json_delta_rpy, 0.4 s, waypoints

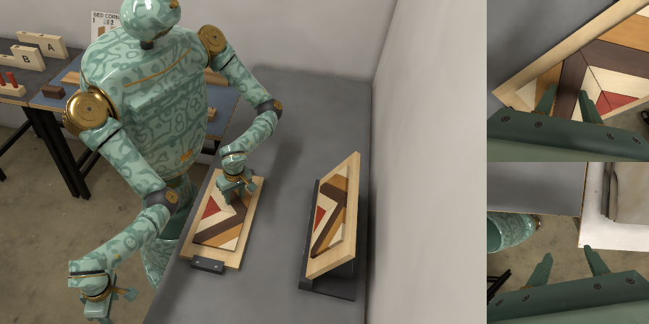R 354 -495 93, -2 0 -100, 66 -75 -1, 60. L 342 21 41, 0 1 -100, -36 -93 -1, 43. Base. Camera 867 -592 1063, -43 54 -72, 78 62 0

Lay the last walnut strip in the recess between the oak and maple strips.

{"right": {"position": {"x": 0.0, "y": 0.2, "z": 0.1}}, "left": {"position": {"x": 0.3, "y": 7.0, "z": 34.9}, "rotation": {"roll": 0.4, "pitch": 0.4, "yaw": 0.0}, "grip": 0.43}, "base": {"forward": 0.1, "left": 0.2, "turn_left": 0.0}}
